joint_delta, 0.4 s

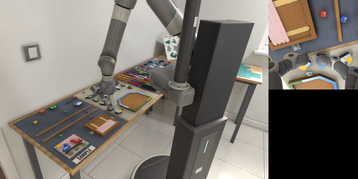R joints -65 36 -4 127 -2 17 45, 274 361 863, 5 1 -100, 98 18 5, 17, tips 0 -21 158, 30 122 159, 0 19 160, -30 123 159. Torso joints 827. Base. Camera -552 644 1414, 78 -43 -45, -46 -88 4

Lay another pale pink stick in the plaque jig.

R629504472492535503491501t500500500i500504496m500500500r500503498 B500500500
